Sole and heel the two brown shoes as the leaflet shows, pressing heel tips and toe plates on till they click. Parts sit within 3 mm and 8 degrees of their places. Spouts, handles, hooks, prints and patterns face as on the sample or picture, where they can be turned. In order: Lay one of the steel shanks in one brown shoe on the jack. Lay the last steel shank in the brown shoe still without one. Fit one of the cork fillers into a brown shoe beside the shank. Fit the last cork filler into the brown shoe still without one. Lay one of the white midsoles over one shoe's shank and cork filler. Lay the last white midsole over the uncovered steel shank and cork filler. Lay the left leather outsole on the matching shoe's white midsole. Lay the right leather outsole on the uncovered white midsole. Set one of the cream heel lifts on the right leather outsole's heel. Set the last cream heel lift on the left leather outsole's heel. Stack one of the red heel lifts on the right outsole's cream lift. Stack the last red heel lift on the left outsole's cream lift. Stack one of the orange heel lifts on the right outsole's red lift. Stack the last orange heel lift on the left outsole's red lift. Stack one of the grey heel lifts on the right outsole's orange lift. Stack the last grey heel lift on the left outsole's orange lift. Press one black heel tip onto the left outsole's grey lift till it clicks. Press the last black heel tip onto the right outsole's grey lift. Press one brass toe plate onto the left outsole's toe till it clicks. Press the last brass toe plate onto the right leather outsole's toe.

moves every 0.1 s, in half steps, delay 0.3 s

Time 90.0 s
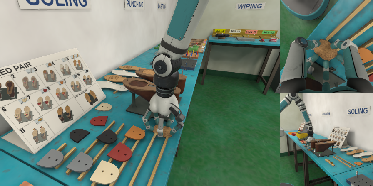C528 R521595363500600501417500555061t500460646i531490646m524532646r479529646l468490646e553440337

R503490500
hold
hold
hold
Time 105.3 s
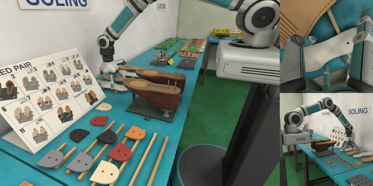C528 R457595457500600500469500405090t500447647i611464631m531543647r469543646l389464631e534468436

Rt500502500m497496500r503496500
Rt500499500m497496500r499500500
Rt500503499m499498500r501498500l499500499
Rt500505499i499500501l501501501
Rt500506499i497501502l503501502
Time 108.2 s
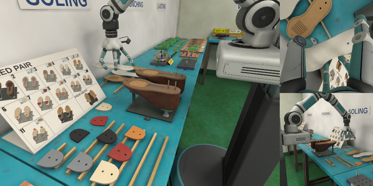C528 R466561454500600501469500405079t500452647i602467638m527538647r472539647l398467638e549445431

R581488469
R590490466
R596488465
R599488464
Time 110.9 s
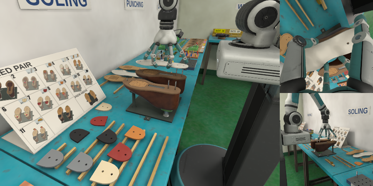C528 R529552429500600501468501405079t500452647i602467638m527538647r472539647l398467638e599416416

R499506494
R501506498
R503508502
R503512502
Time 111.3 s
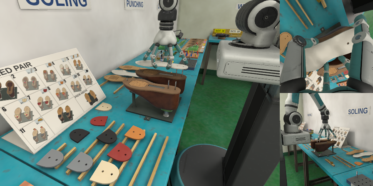C528 R528553427499600500469500405079t500452647i602467638m527538647r472539647l398467638e598416416

R503518502
R502522501
R502526501
R502528501
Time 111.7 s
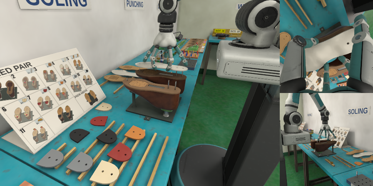C528 R528555427499600500469500405079t500452647i602467638m527538647r471539647l398467638e596416416

R502524501
R503518502
R503510502
R503504502
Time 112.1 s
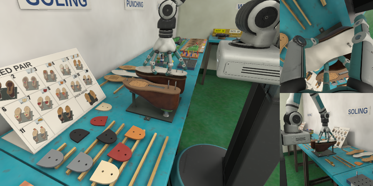C528 R528561427499600500469500405079t500452647i602467638m527538647r471539647l398467638e591418417

hold
hold
Rt500502500m500499500r500498500
Rt500499500m500499500r500499500
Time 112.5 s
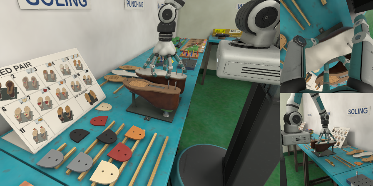C528 R528563427499600500469500405079t500453646i602467638m527538647r471539647l398467638e588418418

Rm501500500r500501500
Rt500499500m501501500r499501500
Rt500499500
R502500501t500498500m502501500r498501500
Rt500495500i501500499m504505500r496504500l499500500
R502500501i506498496m506506500r496505500l494498496
Ri508497493r497504500l492498494
Ri508497493m502501500r500501500l495499496
Ri506498495r501499500l496499497
Rl496499496
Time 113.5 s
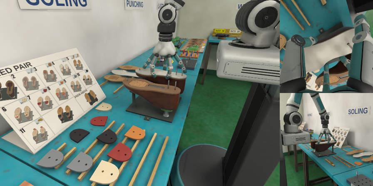C528 R528564427499600500469500405090t500447647i603467637m530543647r468544647l396466637e588418418

Ri502500498
Ri501500499
hold
R502496501
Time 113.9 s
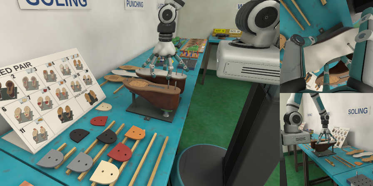C528 R528564427499600500469500405093t500446647i611464630m532544647r468545647l391465633e588418418

R502490501i503499497
R499480509t500502500i502499498m498498500r502497500l496498496
R491470520t500505499m497496499r503496499
R479468539500498500500t500501500m499499500r500499500
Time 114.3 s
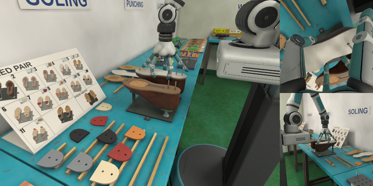C528 R528564427499600500469500405092t500446647i611464631m532544647r468544647l391465633e588418418

R464474561t500503500m498498500r502497500
R452484581498498499500t500499500i502500498m500500501r500500501l496499496
R444494593
R442504599500498500500t500499500r499501500
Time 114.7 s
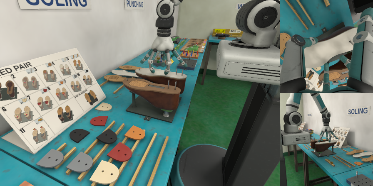C528 R526558431499600500469500405086t500449646i611464631m530541646r470541646l390464632e591418418

R443510597i503499497
R445518596502498501500
R445526591502496501500
R446536590
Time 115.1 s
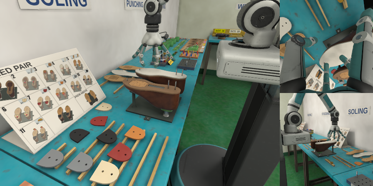C528 R514557450500600499470499404086t500449646i610464632m530542647r470541647l390464632e581421425

R446542590502498501500
R449548589
R449550586502498501500
R449552586
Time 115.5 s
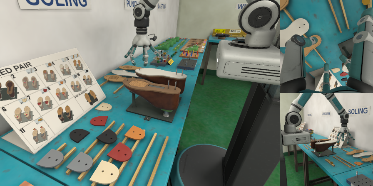C528 R502563469500600499473499404087t500449646i612464630m530542647r470542647l390464632e568430436

R449552586502498501500
R452550581502498501500
R458544570502498501500
R467532553
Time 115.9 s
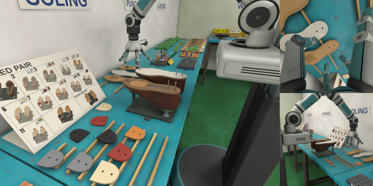C528 R490574488500600499474499403087t500449646i612464630m530542647r470542647l390464632e556445448

R480518532
R491508516502500501500
hold
hold
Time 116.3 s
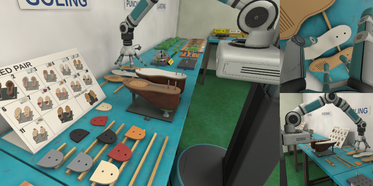C528 R481583504500600499475499403087t500449646i612464630m530542647r470542647l390464632e549460458

hold
hold
hold
R503506500
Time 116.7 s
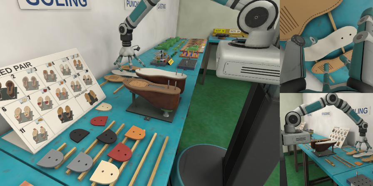C528 R479585506500600500475500403087t500449646i612464630m530542647r470542647l390464632e548463459

R503514500
R503528500
R502536497
R502534497
R501526498
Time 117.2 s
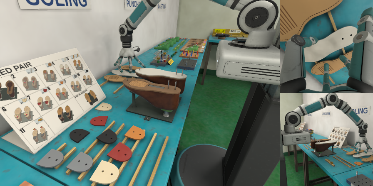C528 R479587506500600500475500403087t500449646i612464630m530542647r470542647l390464632e548464459

R503516500
hold
R503500500
Rt500501500i501499499m499498499r501499500l497499498
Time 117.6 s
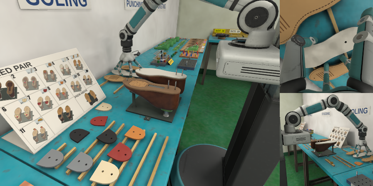C528 R479594505500600500475500403087t500449646i612464630m530542647r470542647l390464632e546468460

Rt500505500m497496499r503496500
Rm497496500
Rt500505500i501500499m497496500r503496500
Rt500505500m497496500r503496500
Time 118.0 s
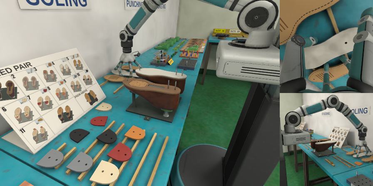C528 R480595505500600500475500403086t500449646i612464630m530541647r470541647l389464631e546468460

Rm497496500r503496500
Rt500500501m500499500r500499500
Rt500503499i500500499m499498499r502497499l502501502
Ri498500501l504501504
Rt500505498i498501502m498497499l505502504
R502494501t500505499i499500501l506502505
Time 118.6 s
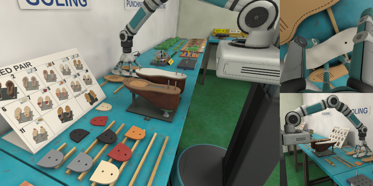C528 R480595505500600500475500403075t500454647i611464631m526536647r473537647l387463629e546468460

R502490501l506502505
R503486500
R503486500i499500500l504501503
R501484498
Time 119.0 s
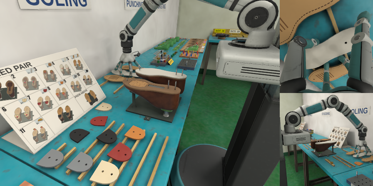C528 R480594505500600500475500403074t500455646i607465634m526536646r474537647l393465634e546468460

hold
Rt500504499i496502503r501496499
hold
hold
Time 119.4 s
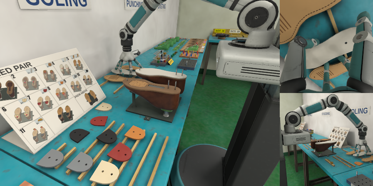C528 R480592505500600500475500403074t500455646i606465635m526536646r474537647l397466637e546467460

R504492498
R505488493
R507480480
R510472468
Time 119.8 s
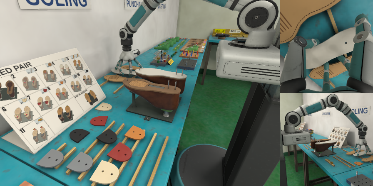C528 R480592505500600500475500403074t500455646i603467637m526536646r474536646l398467638e546466459

R516460453
R521454439
R523446426
R525444420
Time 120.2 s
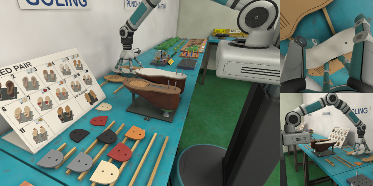C528 R480589502500600500475500403074t500455646i602467638m526536646r474536646l398467638e548462457

R526442415
R527442416
R527442416
R527442416
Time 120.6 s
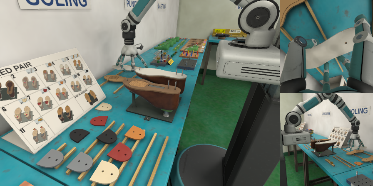C528 R485577486500600500475500403074t500455646i602467638m526536646r474536646l398467638e553448448

R527442416
R526444418
R527450416
R527458414
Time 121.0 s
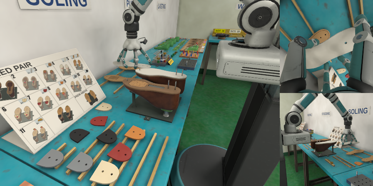C528 R491565468500600500475500403074t500455646i602467638m526536646r474536646l398467638e561435437

R529468410499500502500
R530478409
R531486404
R532492403
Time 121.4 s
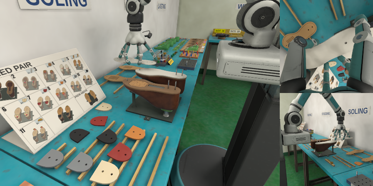C528 R496555450500600500475500403074t500455646i602467638m526536646r474536646l398467638e571426427

R532496403
R532496403m500497500l501500500
R530496402
R531498404
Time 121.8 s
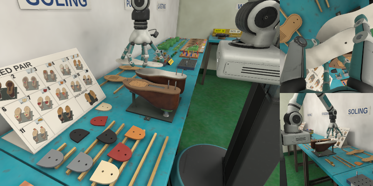C528 R502552429499600501475500403074t500455646i602467638m526536646r473536646l398467638e579422418

R529500410
R528500419
R522498435
R517498451
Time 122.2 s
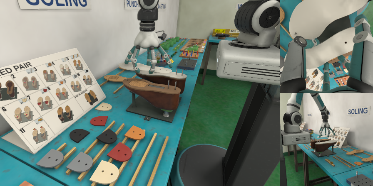C528 R508552408499600501475500403074t500455646i602467638m527536646r474536646l399467638e584420412

R512500469
R507500483500502500500
hold
hold
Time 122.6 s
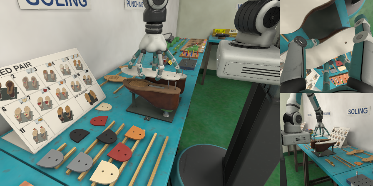C528 R512552394499600501475500403074t500455646i602467638m527536647r474536646l399467638e586419408

R502500501
hold
hold
hold
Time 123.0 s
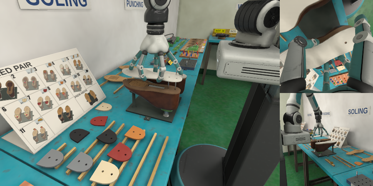C528 R514552391499600501474500403074t500455646i602467638m527536647r474536646l399467638e586419407

R502500501499500502500
R503504502
R503510502
R504514501500502500500
R503518500
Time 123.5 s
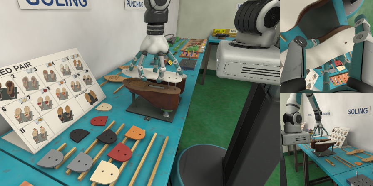C528 R513552391499600500474500403074t500455646i602467638m527536647r474536646l399467638e586419407

R502520501
R502526501m498498500r500497500
R503528502
R502526501
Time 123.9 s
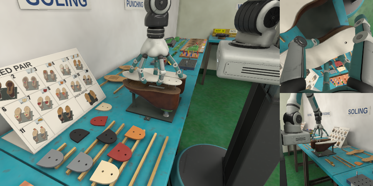C528 R514556391499600500473500404074t500455646i602467638m527536647r474536646l399467638e584420407

R503520502
R502512501
R503506502
hold
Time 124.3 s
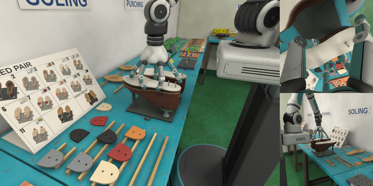C528 R514561391499600500473500404074t500455646i602467638m526536647r473537647l399467638e579422406

hold
Rt500503499
Rt500501500m500499500r500499500
Rt500499500m500501500r500501500
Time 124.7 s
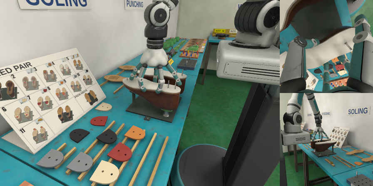C528 R514564391499600500474500404075t500455646i602467638m526537647r473537647l399467638e578422406

Rm501501500r499501500
Rt500499500m501501500
Rt500499500m501501500r499501500
Rt500497500m502503500r498502500
Rr497503500
Ri501500500m502502500r498502500l499500500
Rt500499500i505498496l494498496
Rt500499500i507497494l492498495
Ri507497493l492498494
Ri506498495l494498495
Ri504499496
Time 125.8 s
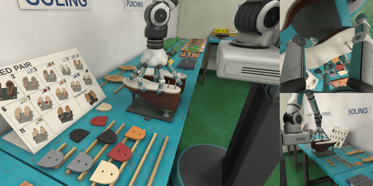C528 R514564391499600500473500404083t500451646i605466636m529540647r470541647l396466636e578422406

Rl498499498
Ri501500499r501500500l499500499
R503490500
R502480501t500498501m502502500r500501500l499500499
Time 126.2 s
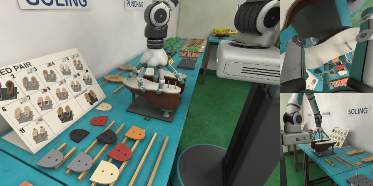C528 R514564391499600500473500404083t500451646i611464630m529540647r470541647l388463630e578422406

R500464510t500494501m504504500r497504500
R498454523t500493500m504505500r496505500
R495456548m503504500
R491466575
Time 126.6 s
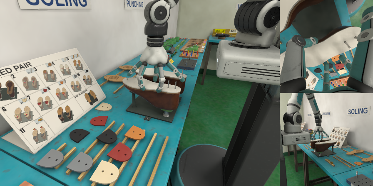C528 R514561391499600500473500404085t500450647i613464629m529541647r471541647l388464629e579422406

R485484597
R483498611
R484506616
R483506618
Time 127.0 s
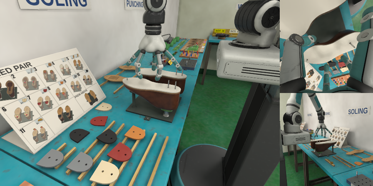C528 R512553403498600500473499404096t500444647i613464629m533545647r467545647l387463629e585419410

R482508619
R482508619
R483512618501502498500
R483514618
